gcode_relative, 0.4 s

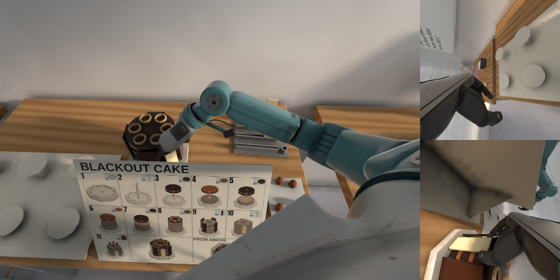R 460 -114 997, 48 12 -87, -24 97 0, 19, tips 15 24 124, 15 71 125, 7 44 63. L 472 409 1052, -14 48 -87, -97 -26 1, 21, tips 15 -22 124, 16 -72 126, 6 -43 74. Base. Head -31 52. Camera 96 -38 1485, 53 -31 -79, -51 -86 0

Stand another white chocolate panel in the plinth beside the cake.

T1 G91 G1 X4.4 Y2.1 Z-7.2 A0.0 B0.0 C1.0 S3.9
T2 G91 G1 X0.0 Y0.0 Z0.0 A0.0 B0.0 C0.0 S21.0
